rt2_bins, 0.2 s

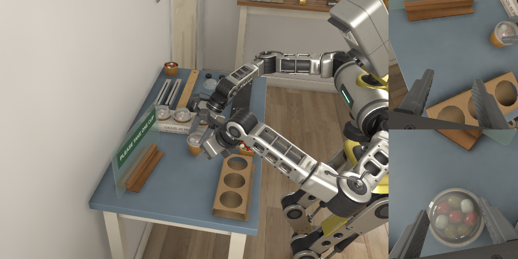R 597 -41 71, 47 28 -84, 51 -86 0, 65. L 566 217 214, 37 -44 -82, -70 -71 6, 50. Base. Camera 599 1027 909, 1 -80 -60, -100 -2 2

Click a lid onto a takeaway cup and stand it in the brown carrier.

0 128 128 124 128 128 128 109 128 128 128 128 128 128 139 128 128 128
